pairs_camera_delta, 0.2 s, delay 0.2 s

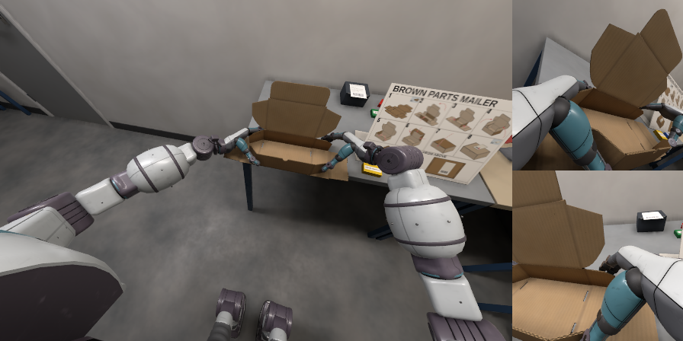R 284 -73 704, -62 29 73, 23 -82 52, 119, tips 20 -21 149, 30 134 151, 6 134 153. L 32 -99 740, 90 41 13, -30 82 -49, 119, tips 21 25 145, 34 -142 146, 6 -139 153. Base. Camera 1381, 0 -54 -84

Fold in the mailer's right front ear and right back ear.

R: position x=-2 y=+3 z=-5 rotation rx=+2.0 ry=+3.1 rz=+0.0 grip=-1 thumb thumb_x=+1 thumb_y=+2 thumb_z=+1 index index_x=+0 index_y=-16 index_z=+3 middle middle_x=+0 middle_y=-16 middle_z=+2 | L: position x=+0 y=+5 z=+5 rotation rx=-1.4 ry=+0.1 rz=+1.1 thumb thumb_x=-3 thumb_y=-16 thumb_z=+5 index index_x=-1 index_y=+5 index_z=+2 middle middle_x=-3 middle_y=+18 middle_z=+3 | base forward=+0 left=+0 turn_left=+0.0
